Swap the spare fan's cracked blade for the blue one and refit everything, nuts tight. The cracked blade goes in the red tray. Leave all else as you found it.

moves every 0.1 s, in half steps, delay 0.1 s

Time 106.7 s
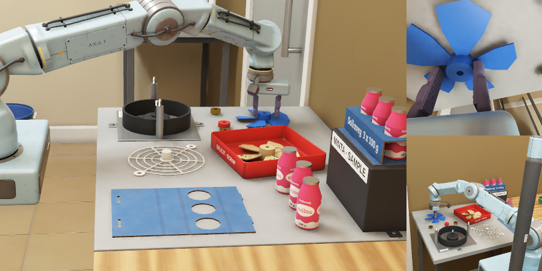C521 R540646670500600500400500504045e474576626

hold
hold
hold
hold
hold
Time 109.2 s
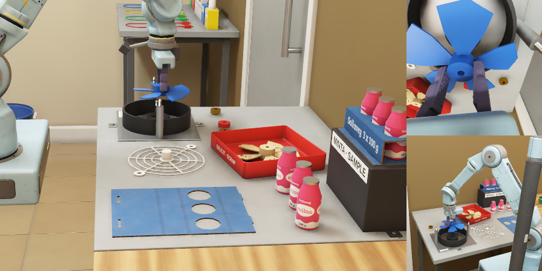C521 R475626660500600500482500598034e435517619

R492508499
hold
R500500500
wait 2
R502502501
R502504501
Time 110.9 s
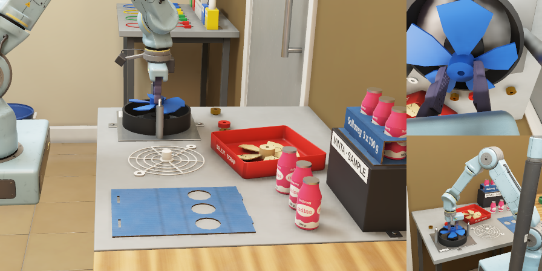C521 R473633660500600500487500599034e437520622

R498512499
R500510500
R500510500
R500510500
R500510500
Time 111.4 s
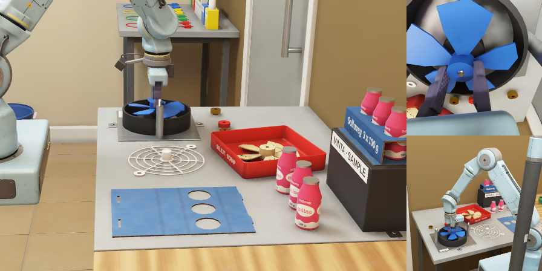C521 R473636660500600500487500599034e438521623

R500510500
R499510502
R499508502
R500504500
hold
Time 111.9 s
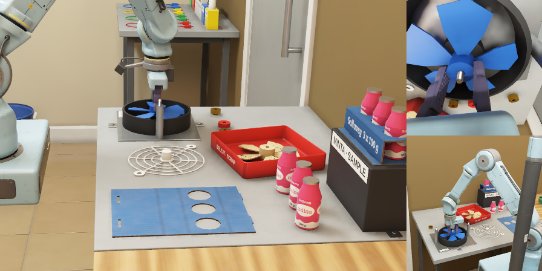C521 R473638660500600500487500599034e439522624

hold
R500502500500500500510
hold
hold
hold
R500496500
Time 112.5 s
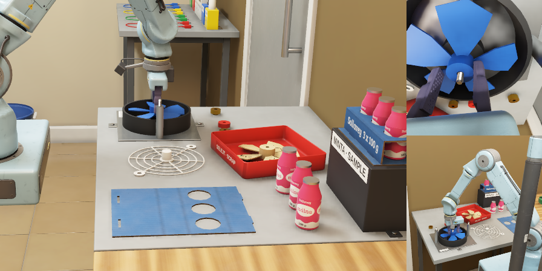C521 R473639660500600500487500599045e439523625

R501482504
R502466507500496500500
R511452504500480500500
R529448498500464500500
R555464494500446500500
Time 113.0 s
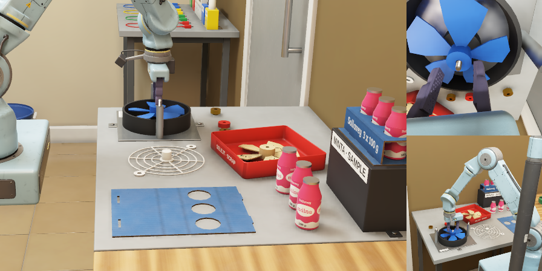C521 R474632661500600500481500598045e437520622

R576482496500432500500
R587494493500428500500
R589500490500428500500
R589510490500428500500
R585522488503428499500
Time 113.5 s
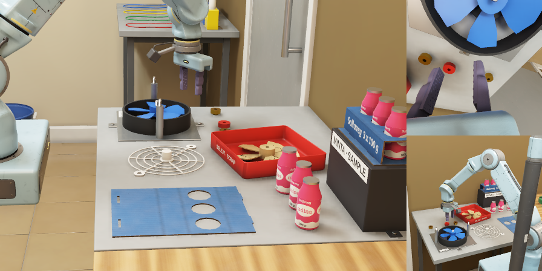C521 R494627659500600500428500570045e449525614

R577540487503428499500
R562554488501432498500
R536558494500446500500
R515546495500462500500
R503524497501480498500
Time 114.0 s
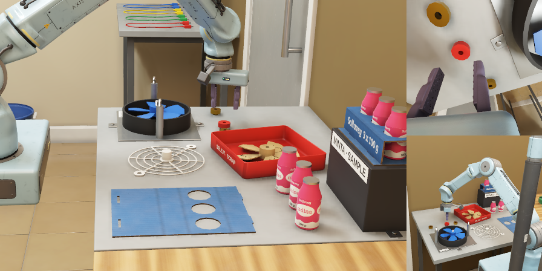C521 R512638656499600500401500515045e464540610

hold
hold
R498502499500498500500
R499516496500484500500
R500528494500472500500
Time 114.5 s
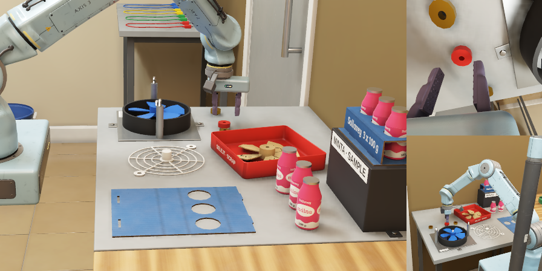C521 R512641655500600500400500503045e466542609

R499530496500480500500
R501526498
R503520499
R506514500
hold
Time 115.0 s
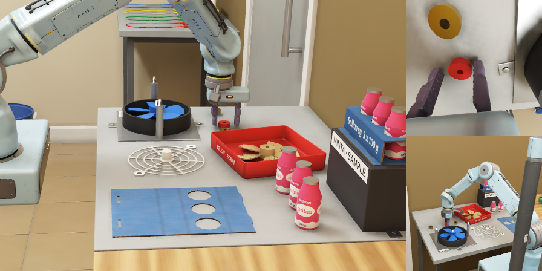C521 R513648654500600500400500491045e469546609

hold
hold
R500500500500500500482
hold
hold
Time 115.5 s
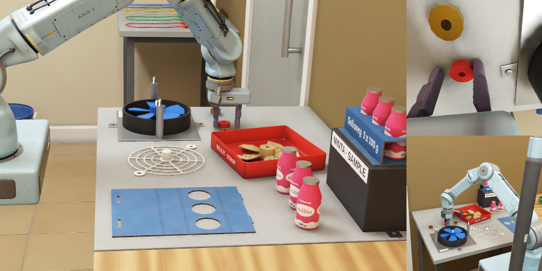C521 R513649654500600500400500491035e469546609

hold
R500500500500500500493
hold
R500496500500498500500
R501472498500488500500
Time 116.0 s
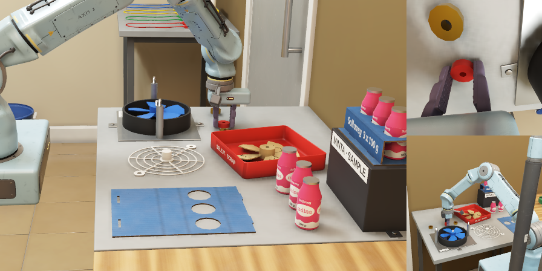C521 R513648654500600500400500491030e469546609

R499444497500474500500
R486420493500454500500
R467414490500436500500
R440428491500428500500
R417456493500428500500
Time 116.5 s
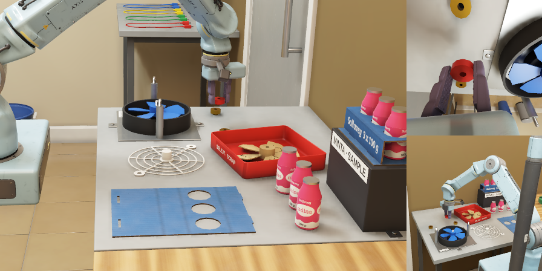C521 R508631653501600500412501453030e464537603

R404478495499428502500
R400490495499428502500
R401498496500428500500
R405504498500430500500e479476482
R429516497499442502500
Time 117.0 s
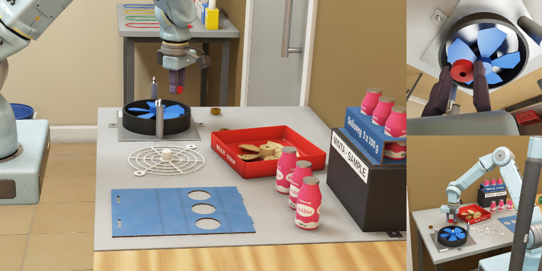C521 R480627652501600500467500405030e453523596

R456524499501458503500
R478518501502478501500
hold
hold
hold
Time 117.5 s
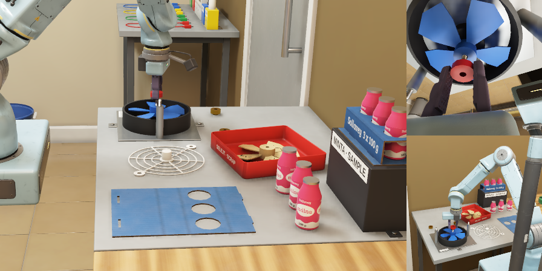C521 R473630652500600500487500401030e453523596

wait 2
R500502500
hold
R499506502
R500508500
R500508500
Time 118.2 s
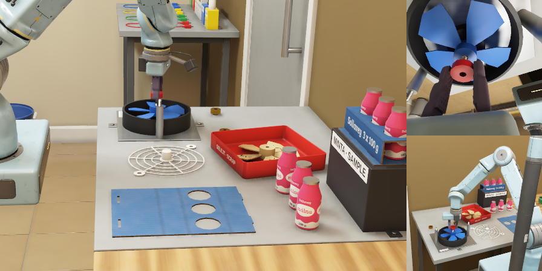C521 R474631652500600500487500401030e454524596

R500508500
R499510502
R500510500
R500508500
R500508500
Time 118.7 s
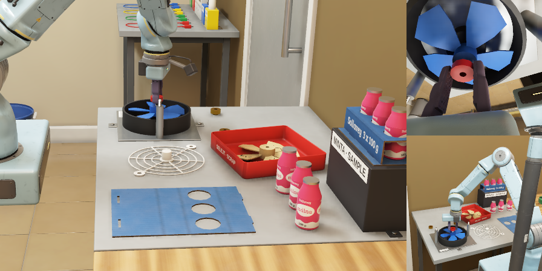C521 R474633652500600500487500401030e455525597

hold
hold
hold
R500502500
R500504500
R500500500
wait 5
R498500499499522502500
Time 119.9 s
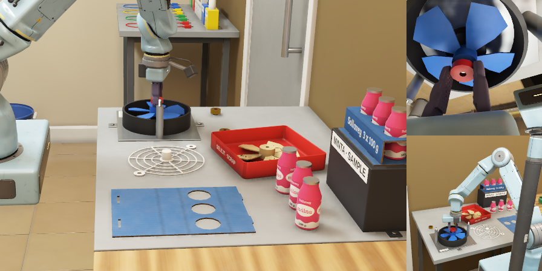C521 R474634652500600500486500401030e455525598

R496502501499548502500
R492502504498578499500
R490502505498600499505
R490502509498610499500
R492504510497612501500
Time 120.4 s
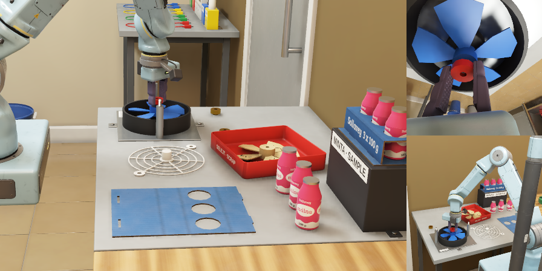C521 R472634653500600500430500429029e451523602

R495504513497614501500
R499504515497614501500
R501504515497616501500
R505504515497614501500
R510504514498614499500
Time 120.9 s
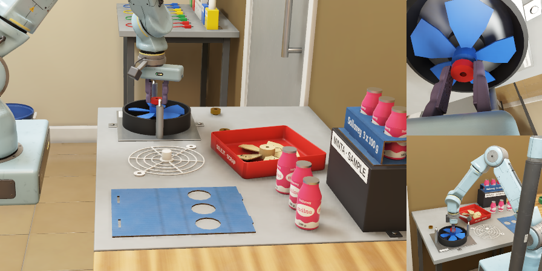C521 R471634657500600500408500540029e442520614

R512504513498612499500
R515504512500616500500
R516504508500614500500
R518504504498614499500
R519504500498614499500
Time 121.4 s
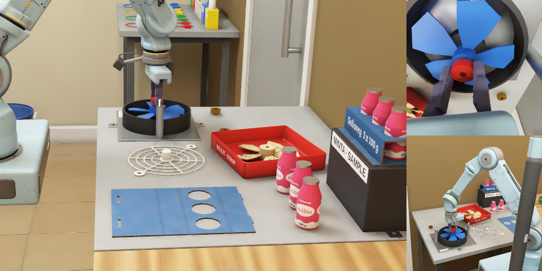C521 R473634659500600500492500600029e436520624

R518504498498614499500
R519504494498612499500
R516504491498614499500
R515504488498616499500
R512506485498612499500
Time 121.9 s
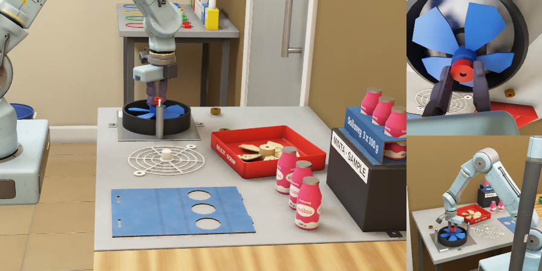C521 R477634658500600500584500555029e431522632

R508506484498614499500
R506506483497614501500
R502506484497608501500
R502504488498570499500
R502504494498528499500
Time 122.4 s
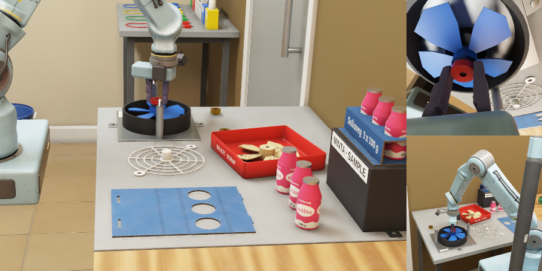C521 R478634655499600501593501464029e425523639

hold
hold
R508504496498492499510
R511502498498480499500
R512502502498444499500
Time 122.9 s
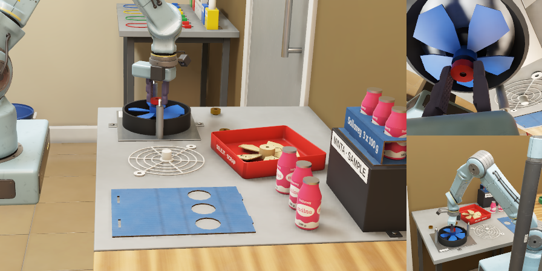C521 R479634654500600500594500467036e425524639

R503502514500408500500e527494472
R498500518500392500500
R496500518500386500500
R491498518502388501500
R488498515502388501500
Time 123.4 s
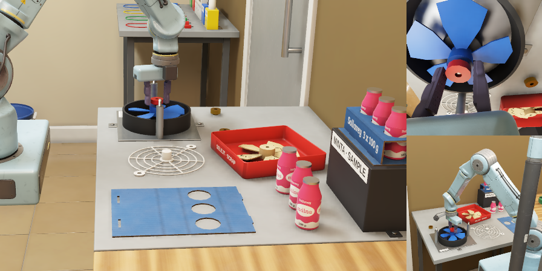C521 R478635659500600500580500560039e432522632

R486500510500390500500
R482500508500388500500
R483500505500390500500
R483500500500390500500
R482500498500388500500
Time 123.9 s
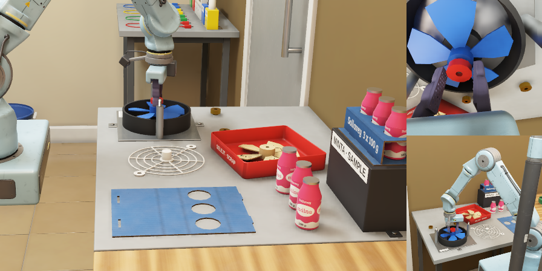C521 R474635660500600499487501599039e437521624

R483500494502388501500
R485500488502390501500
R488500485500390500500
R489500483500388500500
R493500483500390500500
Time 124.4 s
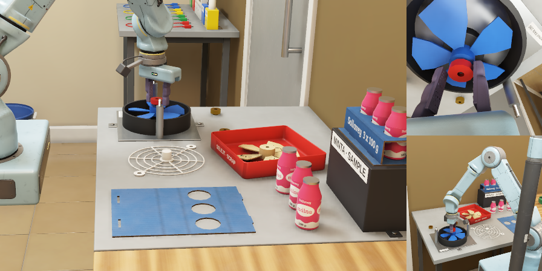C521 R470635657500600500407500536039e442520615

R498500482500390500500
R502500482500390500500
R506500483502390501500
R508500484501388503500
R513500488500392500500
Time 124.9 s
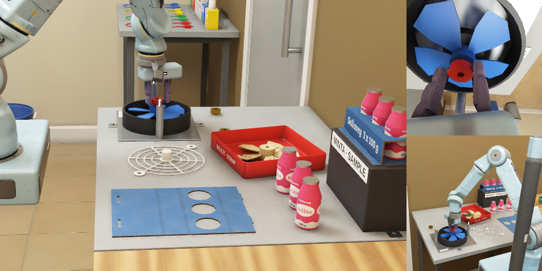C521 R471635653500600500422500438039e449522604

R515500493500398500500
R510500495500434500500
R505500498500474500500
hold
hold
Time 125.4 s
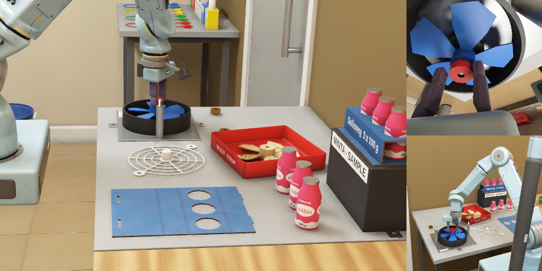C521 R473635652500600499462499407039e453524600

R499500502502512501487
R496500505502528501500
R493500508500560500500
R490502509499590502500
R490502511499604502500
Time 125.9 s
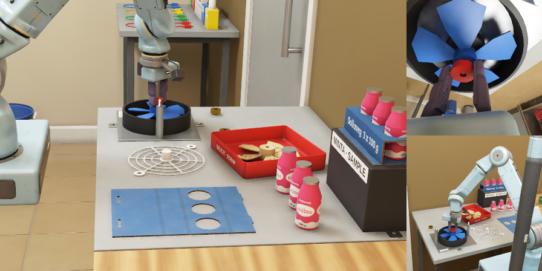C521 R472635653500600500427500432030e450522604

R493502514500608500494
R496502516498608499500
R498502516499606502500
R503502516500610500500
R505502515498608499500
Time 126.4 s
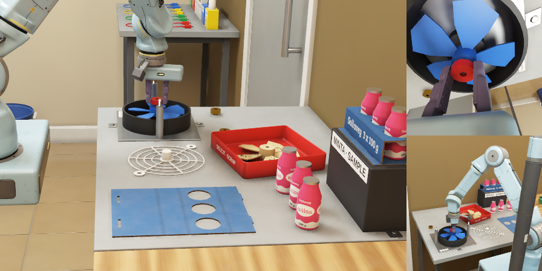C521 R470634656499600500401499516029e444520611

R508502513499608502500
R510502512500608500500
R514502509498608499500
R516502508497606501500e488504528
R518502504498608499500
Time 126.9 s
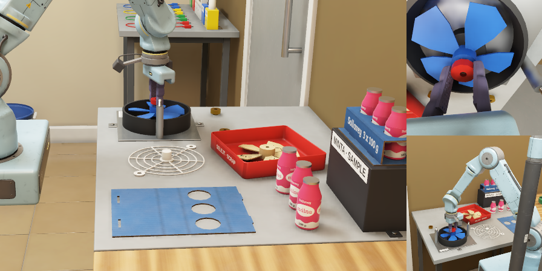C521 R473634659499600500471499596029e438520622

R518502502498610499500
R518502498498608499500
R517504495498608499500
R516504491497608501500
R514504490497608501500
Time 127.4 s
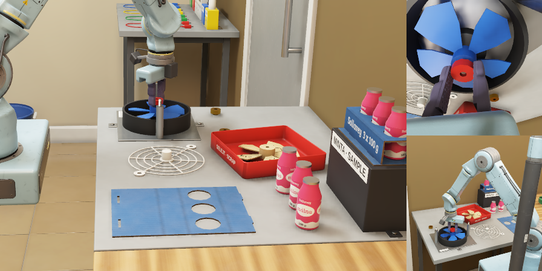C521 R476634659500600501567500575029e432521630

R511504487497608501500
R509504486497606501500
R506504483497610501500
R502504484498608499500
R500504483498610499500
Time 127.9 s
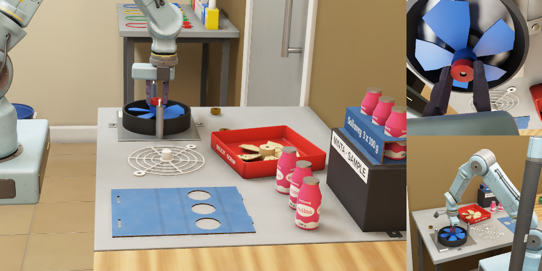C521 R478634655500600501599500483029e426523637

R497504484497602501500
R497504490497562501500
hold
hold
hold
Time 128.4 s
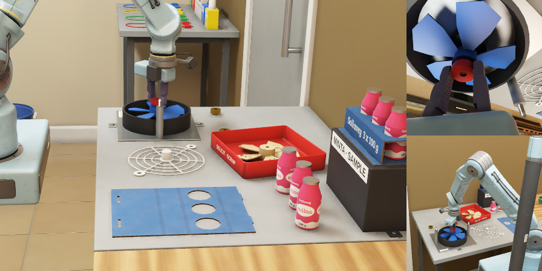C521 R477634654500600501579501439029e422524642

R506504496500496500510
R508504495500482500500
R510502502500444500500
R506500513500406500500
R504500518501388498500
R501500520501384498500
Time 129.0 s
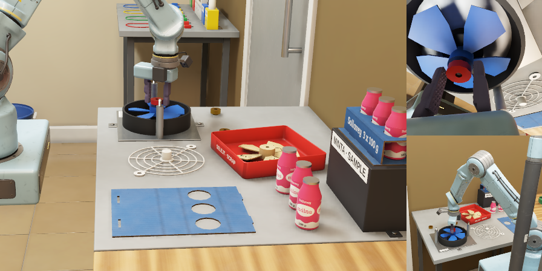C521 R479635655499600500599501485039e428523637

R496498518500388500500
R492498516500388500500
R488500515502388501500
R487500512502388501500
R484500509500384500500
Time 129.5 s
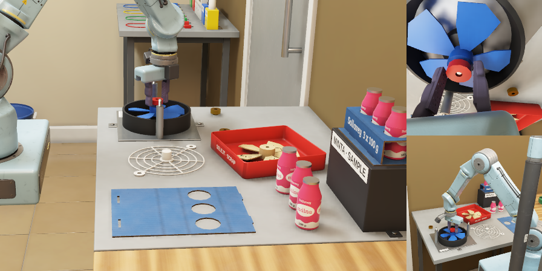C521 R477635659500600500569500573039e433522631

R482500504501388498500e520494467
R480500501500388500500
R482498496502386501500
R483500494502388501500
R485500488501386498500
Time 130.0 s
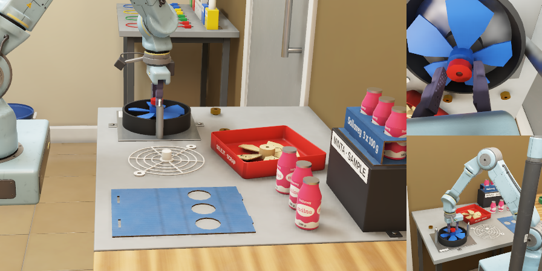C521 R472635660499600500457499590039e439520620

R486500486501386498500
R489500483500388500500
R494500481500386500500
R498500482502386501500
R502500482502386501500
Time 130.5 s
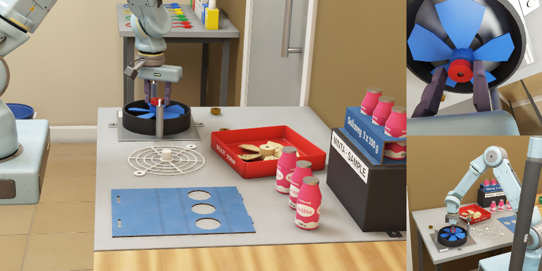C521 R469635656500600500401500516039e444520613

R507500481500388500500
R508500484500388500500
R511500487502392501500
R516500491502394501500
R517500495503398499500
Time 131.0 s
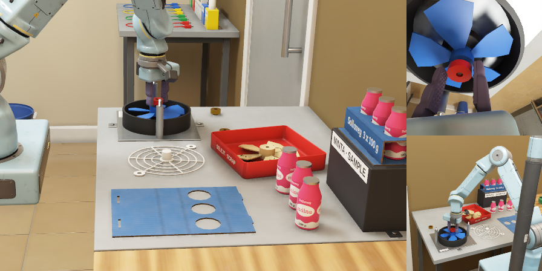C521 R471635652499600500439500421039e452523602

R511500500501430498500
R504500499500472500500
hold
R500500500500500500500
R500500500500500500487
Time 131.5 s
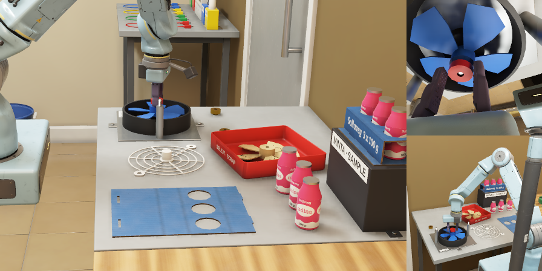C521 R473635651500600500486500401039e456526597

R499500502500508500500
R499500504500518500500
R495500507498546499500
R491500507498582499500
R488500510500600500500
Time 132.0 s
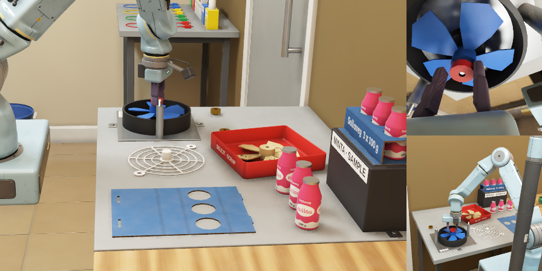C521 R473635652500600500468500405036e454525599

R489500513500606500500
R490500516500610500500
R494502517500610500492
R498502518500608500500
R501502520500606500500
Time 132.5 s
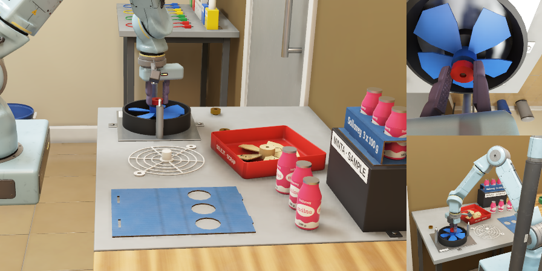C521 R470635654500600500403500475031e447521608

R506502519500606500504
R508502518500608500500
R513502517500608500500
R514502514500606500500
R517502511500606500500
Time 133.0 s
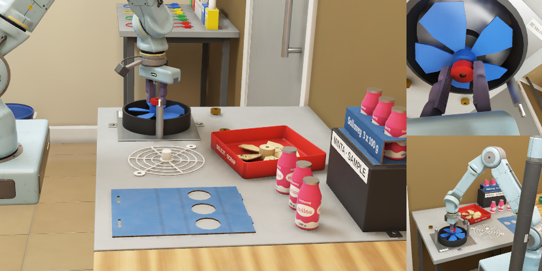C521 R471635658499600500435500576031e439520620

R519502507500606500500
R522502504499610497500
R522502499499610497500
R520502497498608499500e487506523
R520502492498608499500
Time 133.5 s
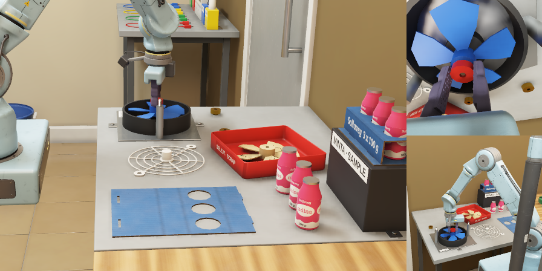C521 R475635659499600500530500595031e434521627

R517502489498608499500
R513502488499608497500
R509502486498608499500
R507502488500606500500
R502502488500606500500
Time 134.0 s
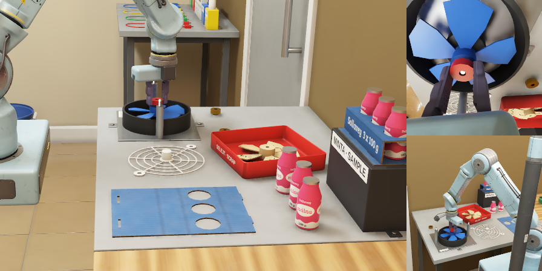C521 R478635657500600500594501534029e430522633

R500502487498608499500
R501502492498576499500
R501502496500532500500
hold
R504502501
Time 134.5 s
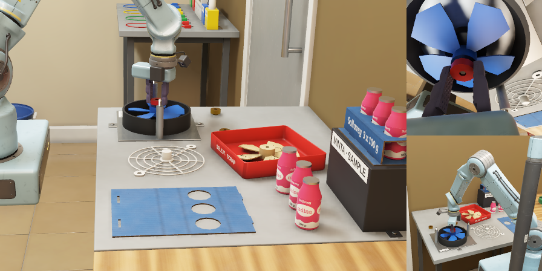C521 R477635654500600500592500461029e425523639

R504502501500500500510
R506502500500496500500
R509502499500488500500
R507500505500458500500
R504500512500418500500
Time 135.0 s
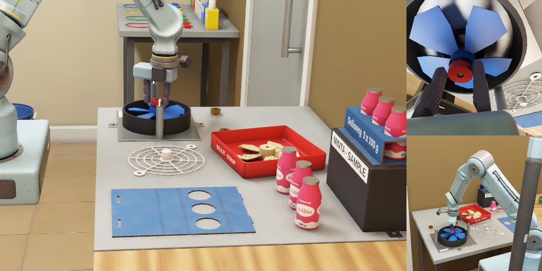C521 R479635654500600500594500465039e426524639

R500500517500394500500
R498500518502388501500
R492500516502388501500
R488500515501388498500
R484500514501388498500
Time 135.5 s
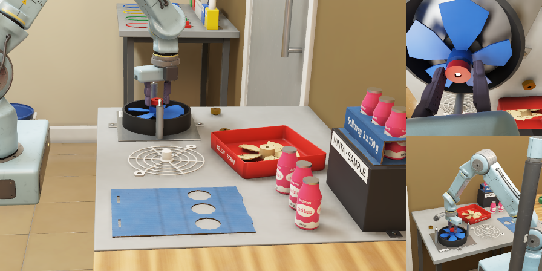C521 R478635658499600500584500554039e432523632

R484500509500390500500
R483500505500390500500
R482498502500388500500
R482498498500388500500
R483500494502388501500
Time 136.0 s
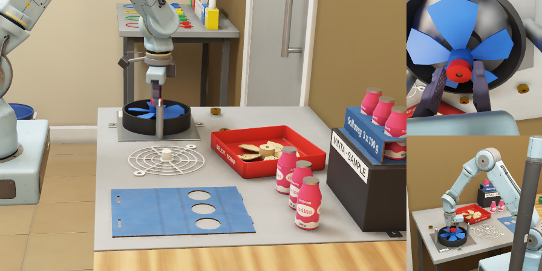C521 R474635660500600500494500600039e436521625

R484500490502388501500
R487500489500390500500
R488500485500390500500
R492500482500390500500
R497500480500388500500
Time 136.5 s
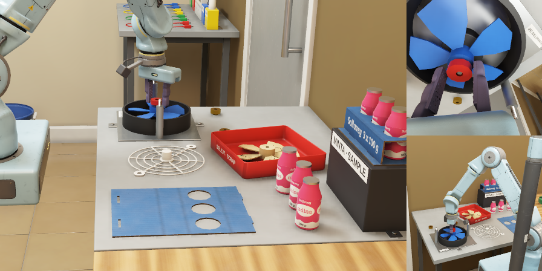C521 R470635657500600500406500534039e443520614

R500500481500390500500
R504500482502390501500
R508500484502390501500
R511500487500392500500
R515500493501394498500e533518461
